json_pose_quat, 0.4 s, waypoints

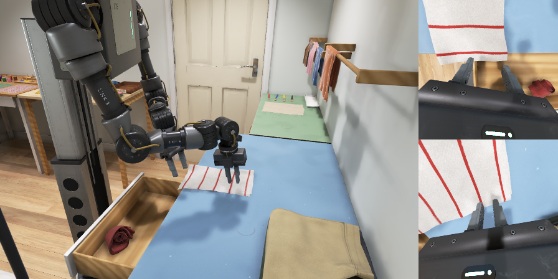R 522 -125 851, 18 -1 -98, 96 -24 17, 20. L 313 -66 853, 28 -14 -95, -44 -90 0, 60. Base. Camera 455 -973 1410, -3 91 -42, 100 3 0
{"right": {"position": [0.522, -0.125, 0.851], "rotation": [0.057, 0.784, 0.615, 0.067], "gripper": 0.020}, "left": {"position": [0.313, -0.066, 0.853], "rotation": [0.037, 0.962, -0.222, 0.156], "gripper": 0.060}, "base": [0.000, 0.000, 0.000]}

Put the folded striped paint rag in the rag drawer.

{"right": {"position": [0.519, -0.126, 0.852], "rotation": [0.059, 0.784, 0.615, 0.069]}, "left": {"position": [0.310, -0.066, 0.854], "rotation": [0.037, 0.961, -0.222, 0.159]}, "base": [-0.101, 0.005, -0.109]}
